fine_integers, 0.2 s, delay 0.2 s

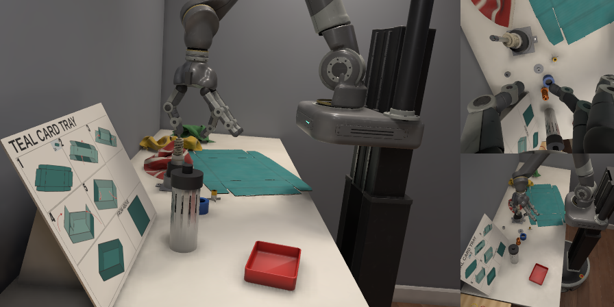R 479 104 202, 1 0 -100, -96 29 -1, 48, tips 0 -38 175, 30 120 161, 0 34 177, -30 124 158. Camera 456 1182 405, -8 -97 -24, -100 6 8
47928,10449,20153,-18727,25152,-62,4814,0,-3774,17529,3034,12000,16114,0,3370,17739,-3034,12405,15764

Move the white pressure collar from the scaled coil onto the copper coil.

50520,3783,24734,-16363,26808,-21,4349,0,-3616,17575,3034,12356,15769,0,3253,17792,-3034,12460,15655
